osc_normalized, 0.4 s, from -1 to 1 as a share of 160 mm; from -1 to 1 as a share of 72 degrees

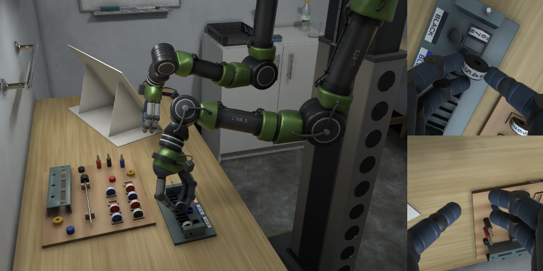R 484 -239 110, 27 18 -95, 3 98 20, 27, tips 0 -23 146, 12 21 146, -12 22 146. L 515 129 67, -8 26 -96, 96 28 0, 15, tips 0 17 145, 12 -19 147, -12 -11 144. Base. Camera 796 926 710, -36 -81 -47, -92 40 1

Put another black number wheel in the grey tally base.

[0.000, 0.000, 0.000, 0.000, 0.000, 0.000, 0.56, 0.000, 0.000, 0.000, 0.000, 0.000, 0.000, 0.000, 0.000, 0.000, -0.014, 0.018, -0.009, 0.008, 0.000, -0.003, 1.00, 0.000, 0.000, 0.000, 0.000, 0.000, 0.000, 0.000, 0.000, 0.000, 0.000, 0.000, 0.000]
